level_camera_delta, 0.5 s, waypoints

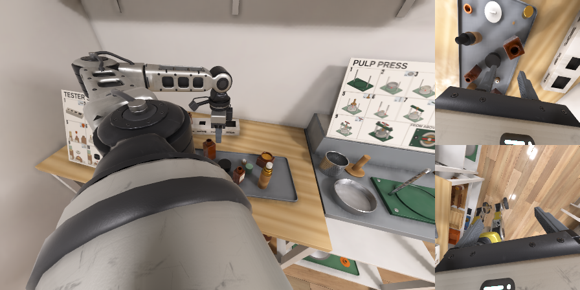R 338 152 -246, 0 100 0, 37 0 -93, 110. L 6 370 449, 0 100 1, 7 0 100, 46. Base. Head 68 43. Camera 514, 0 69 73, 100 0 0

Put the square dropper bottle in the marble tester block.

R500500500 L566518399499581500500 B500500500 E500500
